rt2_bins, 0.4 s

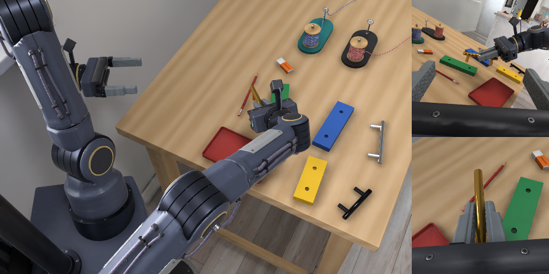R 491 349 107, -18 82 -54, 98 21 0, 12. L 183 399 225, 100 -6 -7, -4 -97 22, 110. Camera 367 -342 977, -3 57 -82, 99 -9 -9

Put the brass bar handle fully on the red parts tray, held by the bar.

0 100 97 123 127 127 185 254 128 128 128 128 128 128 0
